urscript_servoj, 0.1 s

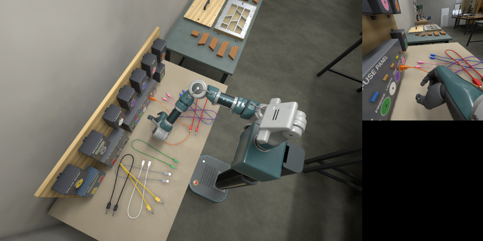R joints 87 6 -121 79 -119 101 21, 604 -71 100, 62 -19 -76, -31 -95 -1, 12, tips 14 28 124, 15 67 125, 6 43 71, -10 41 64, -22 39 58. Torso joints 782. Base. Camera 339 364 1211, 9 -39 -91, -91 -40 9
servoj([1.5206, 0.1114, -2.1091, 1.3781, -2.0686, 1.7687, 0.3591])
rq_move(222)
set_thumb([0.014, 0.028, 0.124])
set_index([0.015, 0.067, 0.125])
set_middle([0.006, 0.043, 0.071])
set_ring([-0.010, 0.041, 0.064])
set_little([-0.022, 0.039, 0.058])
set_torso([0.782])
set_base([0.000, 0.000, 0.0000])

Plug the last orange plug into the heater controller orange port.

servoj([1.4617, 0.0014, -2.0832, 1.3282, -2.0279, 1.8343, 0.4317])
rq_move(223)
set_thumb([0.014, 0.027, 0.124])
set_middle([0.006, 0.043, 0.073])
set_little([-0.021, 0.039, 0.059])
set_base([0.000, 0.000, -0.0002])
